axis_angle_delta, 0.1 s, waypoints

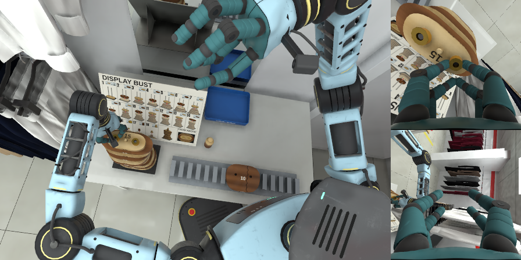R 366 142 766, -12 96 -25, -2 25 97, 44, tips 19 -30 131, 19 30 131, -19 30 131, -19 -30 131. L 506 342 271, 0 0 -100, -18 98 -1, 17, tips 18 17 130, 19 -17 131, -19 -6 127, -19 5 127. Base. Camera 203 226 1006, 28 -20 -94, -35 -93 9

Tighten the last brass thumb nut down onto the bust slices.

right position: 0.0 0.0 0.0; rotation: -0.25 0.19 0.95 0.5; gripper: 4.5; index: 0.0 0.0 0.0; middle: 0.0 0.1 0.0; ring: 0.0 -0.1 0.0
left position: -0.1 -0.8 0.2; rotation: 0.00 0.00 -1.00 25.5; gripper: 0.3; thumb: 0.0 -1.8 -0.7; index: 0.0 2.8 -1.4; middle: 0.0 1.4 -0.9; ring: 0.0 -1.4 -0.8
base: 0.0 0.0 0.0
